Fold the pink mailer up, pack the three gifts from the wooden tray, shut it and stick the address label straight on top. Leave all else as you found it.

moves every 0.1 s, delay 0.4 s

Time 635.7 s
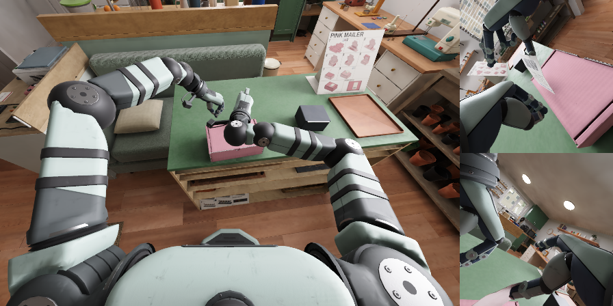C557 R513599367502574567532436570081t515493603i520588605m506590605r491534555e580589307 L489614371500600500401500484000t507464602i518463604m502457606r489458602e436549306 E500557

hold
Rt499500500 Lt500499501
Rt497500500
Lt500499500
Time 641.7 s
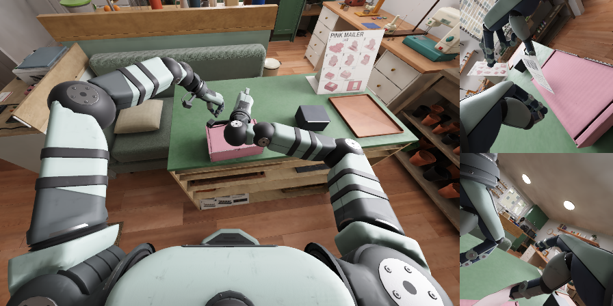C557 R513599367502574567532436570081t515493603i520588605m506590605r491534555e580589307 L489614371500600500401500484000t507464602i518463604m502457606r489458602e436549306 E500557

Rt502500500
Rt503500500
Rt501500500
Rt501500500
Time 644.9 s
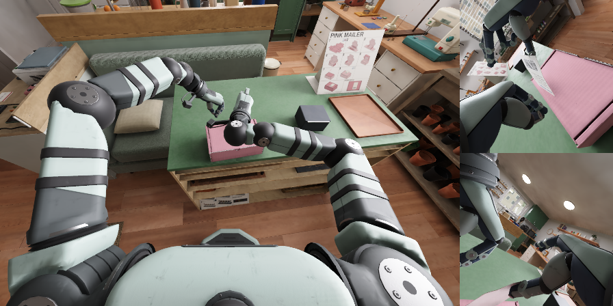C557 R513599367502574567532436570081t516494603i520588605m506590605r491534555e580589307 L489614371500600500401500484000t507464602i518463604m502457606r489458602e436549306 E500557

hold
Rt497501500
Rt501500500
Rt501500500
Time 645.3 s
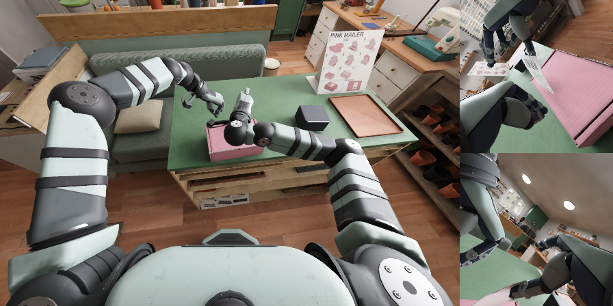C557 R513599367502574567532436570081t516493603i520588605m506590605r491534555e580589307 L489614371500600500401500484000t507464602i518463604m502457606r489458602e436549306 E500557

hold
hold
hold
Rt499500500
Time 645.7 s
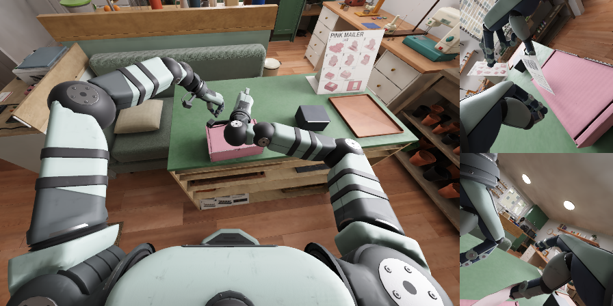C557 R513599367502574567532436570081t514493603i520588605m506590605r491534555e580589307 L489614371500600500401500484000t507464602i518463604m502457606r489458602e436549306 E500557

hold
Rt497500500
Rt501500500
hold
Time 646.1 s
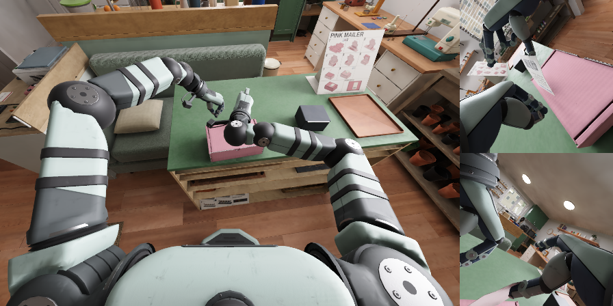C557 R513599367502574567532436570081t516493603i520588605m506590605r491534555e580589307 L489614371500600500401500484000t507464602i518463604m502457606r489458602e436549306 E500557

R500500499t501500500e500496500 L500500498e501505503
Rt499500500e500491500 Le501503503
Rt501500500e500486501 Le501499503
Rt501500500e500483501 L500500499e502496503
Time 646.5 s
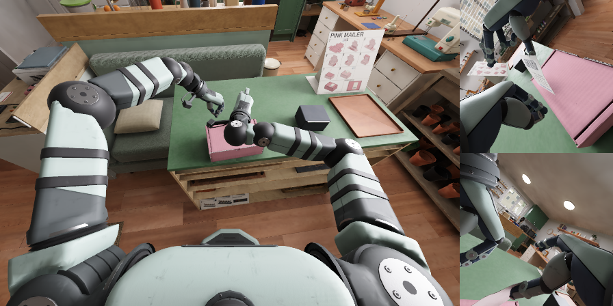C557 R513599367502574567532436570081t514493603i520588605m506590605r491534555e580589307 L489614371500600500401500484000t507464602i518463604m502457606r489458602e436549306 E500557

R501500499t501500500e500481501 Le503495504
Rt499500500e499479501 Le503494504
Re498477501 Le502493504
Rt497500500e497476502 Le503493503
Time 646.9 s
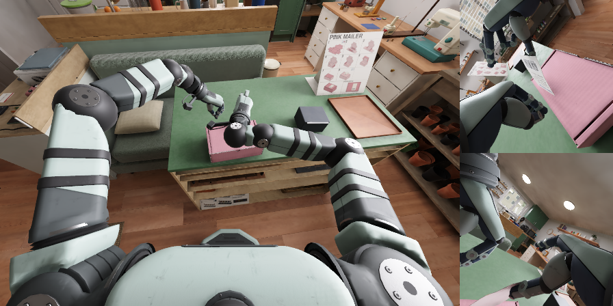C557 R513602368502574568532435570081t515493603i520588605m506590605r491534555e580588307 L489617371500600500401500484000t507464602i518463604m502457606r489458602e435551307 E500557

Rt501500500e497476502 Le503494503
Re496478502 Le503494503
Rt501500500e495479502 Le504494503
Rt499500500e495481502 Le504495503
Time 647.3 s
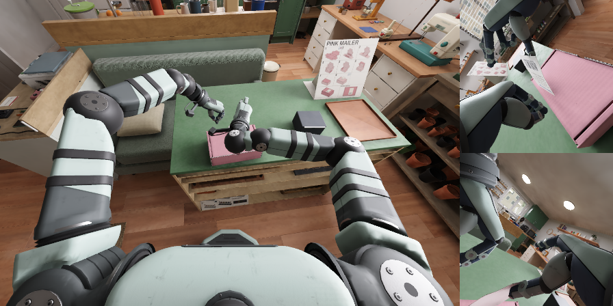C557 R513610368502574568532435569081t515493603i520588605m506590605r491534555e580588307 L489625371500600500401500484000t507464602i518463604m502457606r489458602e435555308 E500557

Rt497500500e495484502 Le504497502
Rt501500500e496488501 Le504497502
Re497491501 L500499498
Rt501500500 L500498498
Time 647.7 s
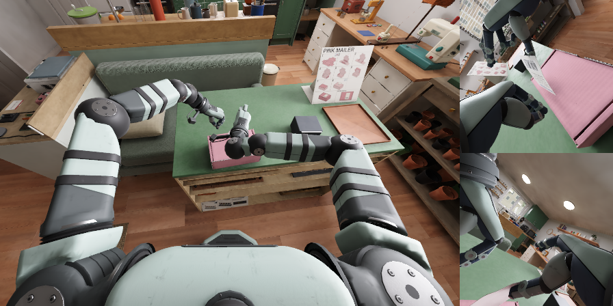C557 R513618368502574568531435569081t516493603i520588605m506590605r491534555e579586308 L489633371500600500401500484000t507464602i518463604m502457606r489458602e436560309 E500557

Rt499500500
R500498499t497500500
Rt501500500
hold
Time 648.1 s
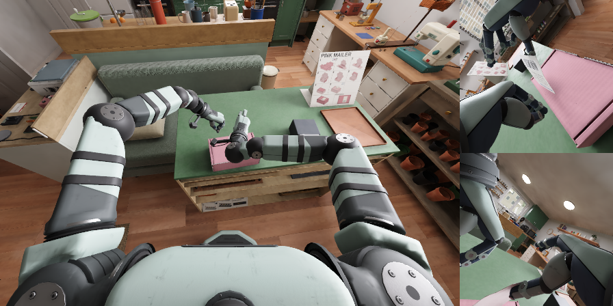C557 R513624367502574568531435569081t515493603i520588605m506590605r491534555e577586308 L489639371500600500401500484000t507464602i518463604m502457606r489458602e437563310 E500557

Rt501500500
Rt499500500
Rt497500500
R500499499500502500500t501500500
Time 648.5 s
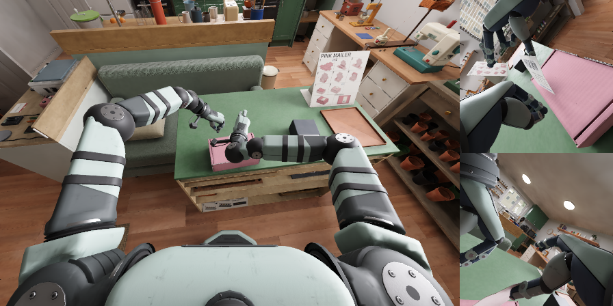C557 R513624367502574568531435569081t514493603i520588605m506590605r491534555e577586308 L489639371500600500401500484000t507464602i518463604m502457606r489458602e437563310 E500557

R500500500500506500500
R500501500500510500500t501500499
R500502501500512500500t499500500
R499502501500512500500t497500500
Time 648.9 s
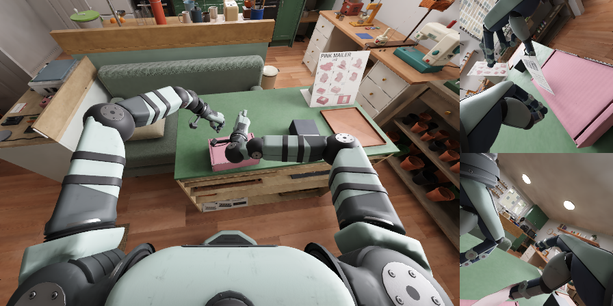C557 R513624367502574568531435569081t515493603i520588605m506590605r491534555e577586308 L489639371500600500401500484000t507464602i518463604m502457606r489458602e437563310 E500557

R500503499500510500500t501500500
R501506496500507500500t502501500
R502508493t501501500
R503509491t501500500
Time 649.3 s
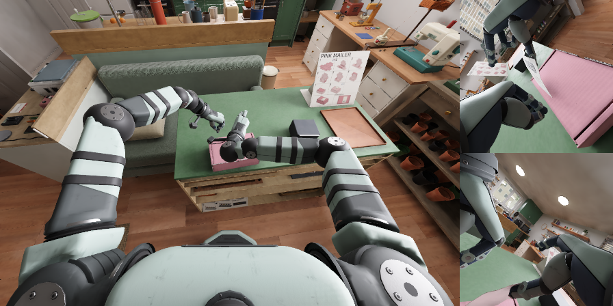C557 R514624368510574567540436565081t515493603i520588605m506590605r491534555e573590308 L489639371500600500401500484000t507464602i518463604m502457606r489458602e437563310 E500557

R503508489t499500500
R502508488t500499500
R502508488t499500500
R502507489500501500500t498500500
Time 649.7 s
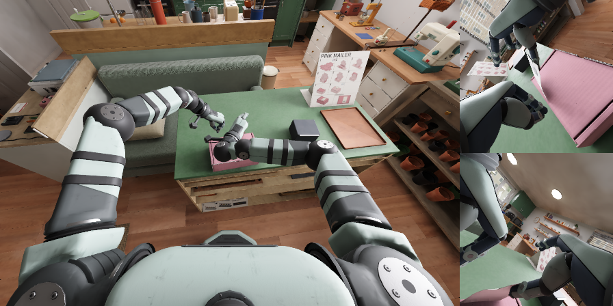C557 R514627367517574565546436561081t516494603i520588605m506590605r491534555e569594308 L490639371500600500401500484000t507464602i518463604m502457606r489458602e437563310 E500557

R502504493
Rt502500500
hold
Rt501500500
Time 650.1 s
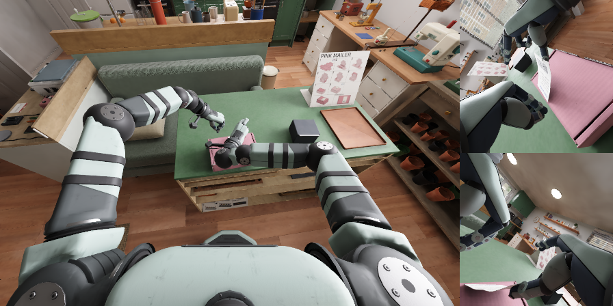C557 R515631363517574565546436561081t515493603i520588605m506590605r491534555e569595308 L489639371500600500401500484000t507464602i518463604m502457606r489458602e437563310 E500557

Rt499500500
Rt497500500
Rt501500500
hold
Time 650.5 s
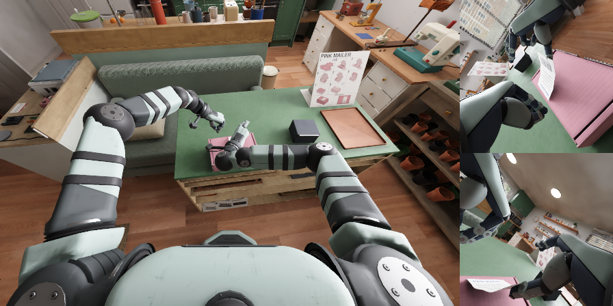C557 R515632361518574565547436561081t516494603i520588605m506590605r491534555e569595307 L489639371500600500401500484000t507464602i518463604m502457606r489458602e437563310 E500557

Rt501500500
Rt501500500
hold
Rt499500500
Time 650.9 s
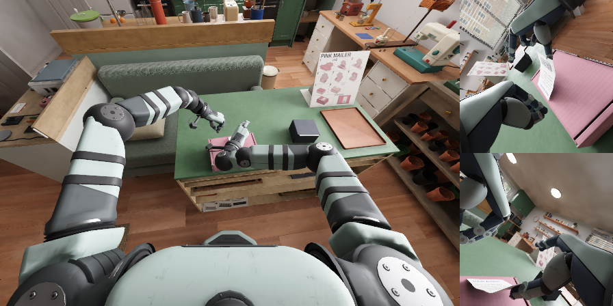C557 R515632361518574565547436561081t514493603i520588605m506590605r491534555e569595307 L489639371500600500401500484000t507464602i518463604m502457606r489458602e437563310 E500557

Rt499500500
hold
Rt498500500
Rt501500500
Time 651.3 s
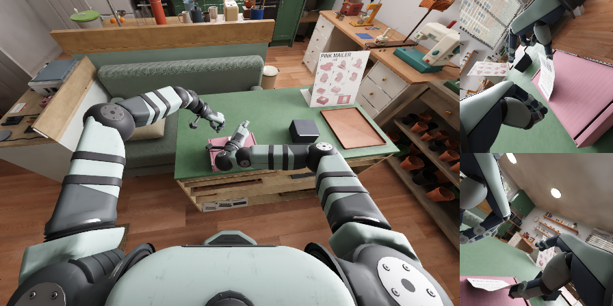C557 R515632361518574565547436561081t516493603i520588605m506590605r491534555e569595307 L489639371500600500401500484000t507464602i518463604m502457606r489458602e437563310 E500557

hold
Rt501500500
Rt499500500
Rt497500500
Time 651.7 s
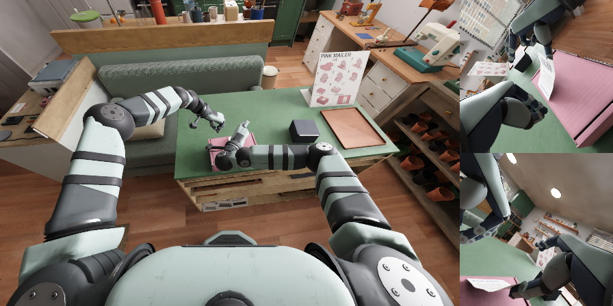C557 R515632361518574565547436561081t515493603i520588605m506590605r491534555e569595307 L489639371500600500401500484000t507464602i518463604m502457606r489458602e437563310 E500557

Rt501500500
hold
Rt501500500
Rt499500500
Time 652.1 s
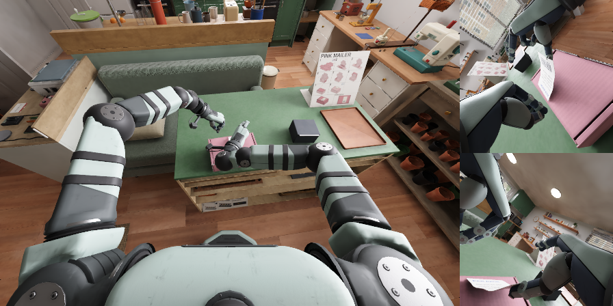C557 R515632361518574565547436561081t516493603i520588605m506590605r491534555e569595307 L489639371500600500401500484000t507464602i518463604m502457606r489458602e437563310 E500557

Rt497500500
Rt501500500
hold
Rt501500500
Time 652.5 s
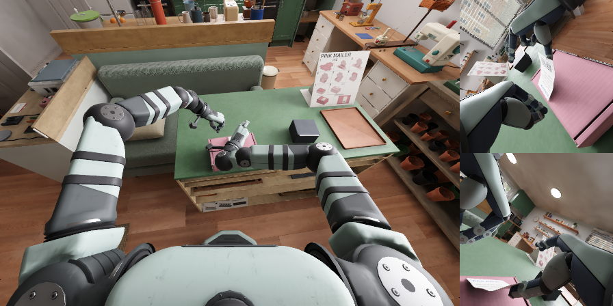C557 R515632361518574565547436561081t516493603i520588605m506590605r491534555e569595307 L489639371500600500401500484000t507464602i518463604m502457606r489458602e437563310 E500557

Rt499500500
Rt497500500
Rt501500500
hold
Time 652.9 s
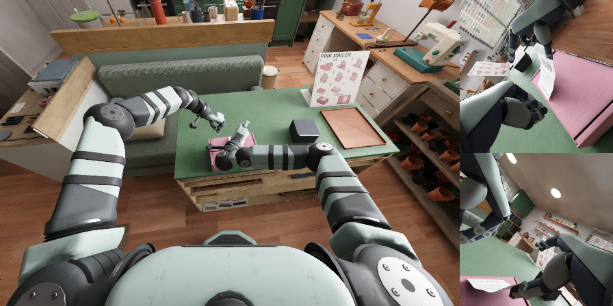C557 R515632361518574565547436561081t516493603i520588605m506590605r491534555e569595307 L489639371500600500401500484000t507464602i518463604m502457606r489458602e437563310 E500557

Rt501500500
Rt499500500
Rt497500500
Rt501500500
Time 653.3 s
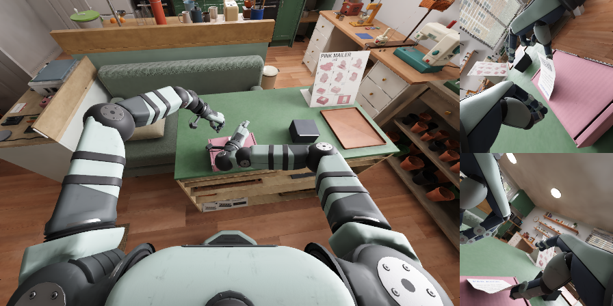C557 R515632361518574565547436561081t514493603i520588605m506590605r491534555e569595307 L489639371500600500401500484000t507464602i518463604m502457606r489458602e437563310 E500557

hold
hold
Rt499500500
Rt497500500
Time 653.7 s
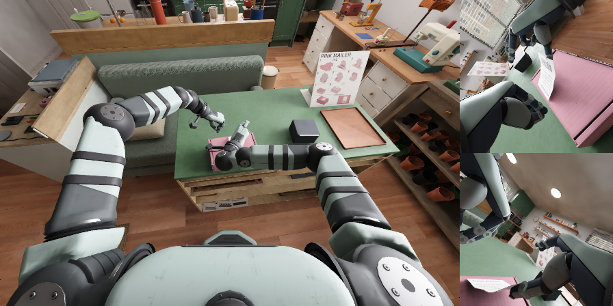C557 R515632361518574565547436561081t515493603i520588605m506590605r491534555e569595307 L489639371500600500401500484000t507464602i518463604m502457606r489458602e437563310 E500557

hold
Rt502500500
hold
hold
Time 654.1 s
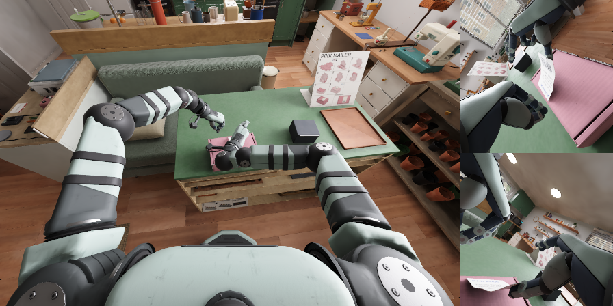C557 R515632361518574565547436561081t516493603i520588605m506590605r491534555e569595307 L489639371500600500401500484000t507464602i518463604m502457606r489458602e437563310 E500557

hold
hold
Rt499500500
Rt498500500
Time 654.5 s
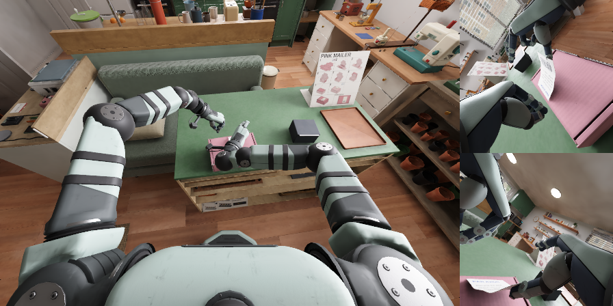C557 R515632361518574565547436561081t516493603i520588605m506590605r491534555e569595307 L489639371500600500401500484000t507464602i518463604m502457606r489458602e437563310 E500557

Rt496500500
R501500497500498500500t501500500
R502501495500496500500
R504504493500496500500t501500500
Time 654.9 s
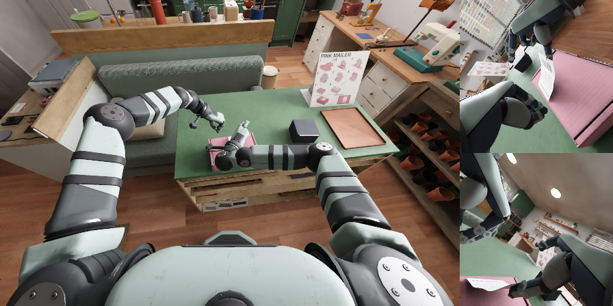C557 R515632361518574565547436561081t516493603i520588605m506590605r491534555e569595307 L489639371500600500401500484000t507464602i518463604m502457606r489458602e437563310 E500557

R504507493499497500500t499500500
R503509494499498500500t497500500
R501510494498499500500t501500500
R501510495
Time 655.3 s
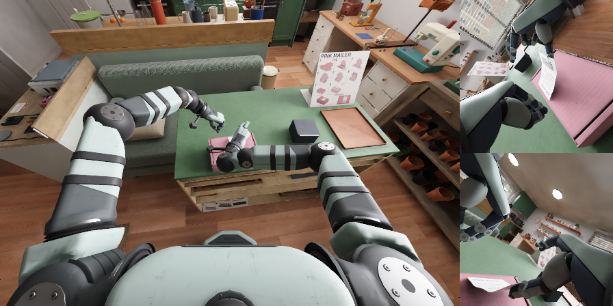C557 R516632360515574565545436562081t516493603i520588605m506590605r491534555e571595307 L490639371500600500401500484000t507464602i518463604m502457606r489458602e437563310 E500557

R501509496498500500500t501500500
R501509497t499500500
R501509497498500500500t497500500
R500506498t501500500
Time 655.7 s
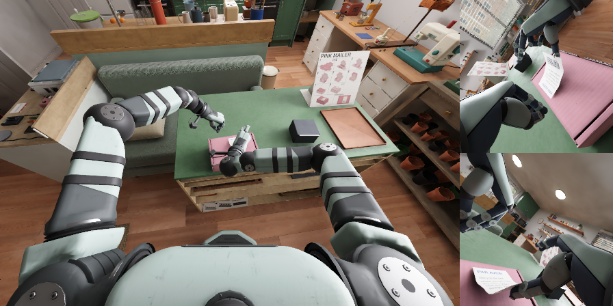C557 R516636358514575564543437565081t515493603i520588605m506590605r491534555e572595307 L489639371500600500401500484000t507464602i518463604m502457606r489458602e437563310 E500557

R500502499499500500500
R500500499t501500500
Rt499500500
Rt501500500
